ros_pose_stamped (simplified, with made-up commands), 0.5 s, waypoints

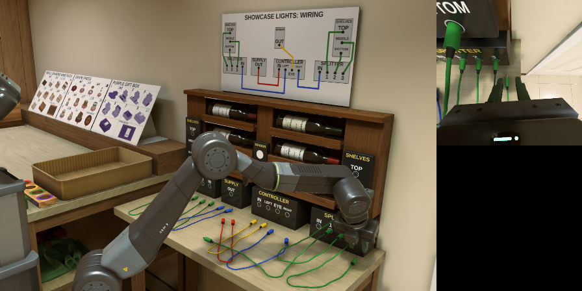R 668 -409 848, 52 6 -85, 10 -99 -1, 27. Base. Camera -347 -797 1414, 70 66 -26, 69 -72 1
pose: {position: {x: 0.6683, y: -0.4086, z: 0.8475}, orientation: {x: -0.960, y: -0.048, z: -0.274, w: 0.017}}
gripper: {position: 0.0267}
base: {forward: 0.0000, left: 0.0000, turn_left: 0.000}

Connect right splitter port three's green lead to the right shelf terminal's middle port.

pose: {position: {x: 0.6684, y: -0.4022, z: 0.8114}, orientation: {x: -0.960, y: -0.048, z: -0.274, w: 0.017}}
gripper: {position: 0.0228}
base: {forward: 0.0001, left: 0.0000, turn_left: 0.000}
